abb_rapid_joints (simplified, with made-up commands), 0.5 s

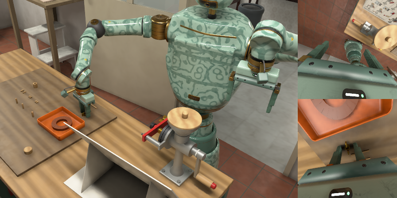R joints 92 68 -106 94 -118 83 23, 462 -425 28, 0 -1 -100, -35 -94 1, 36. L joints 127 38 -95 73 163 -140 92, 528 266 379, 0 0 -100, 0 -100 0, 110. Torso joints 329. Base. Camera 1316 300 879, -74 -35 -57, -45 89 4
T_ROB_R: MoveAbsJ [92.2,67.6,-105.7,93.6,-117.6,83.1,23.3], v10, fine, tool0;
T_ROB_R: g_MoveTo 36.2;
T_ROB_L: MoveAbsJ [126.7,37.7,-95.2,73.3,162.8,-139.7,91.5], v10, fine, tool0;
T_ROB_L: g_MoveTo 110.0;
Set_torso [329.0];
Set_base [0.0,0.0,0.0];

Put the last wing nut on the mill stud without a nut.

T_ROB_R: MoveAbsJ [92.0,67.9,-105.6,93.9,-117.6,82.5,23.6], v10, fine, tool0;
T_ROB_R: g_MoveTo 1.1;
